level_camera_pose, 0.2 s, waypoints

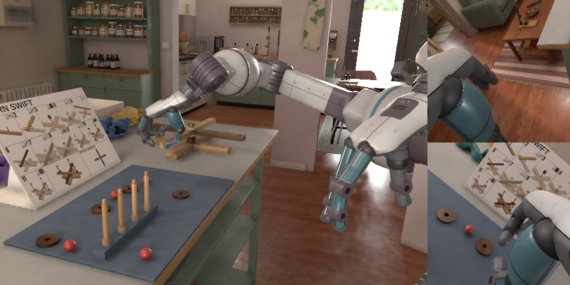R -145 325 1040, -7 100 2, -98 -7 16, 10, tips 24 36 133, 26 79 135, 8 54 93. L 235 241 515, 0 100 0, 90 0 44, 119, tips 21 14 152, 30 -130 154, 6 -130 154. Base. Camera 1331, 1 28 96, 100 -3 0
R464581510493600502402493516010t500500500i500500500m500500500 L559560379500600500590500544119t500500500i500500500m500500500 B500500500

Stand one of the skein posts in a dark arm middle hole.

R462581496492600501401492510008t500501500i500501500m500500501
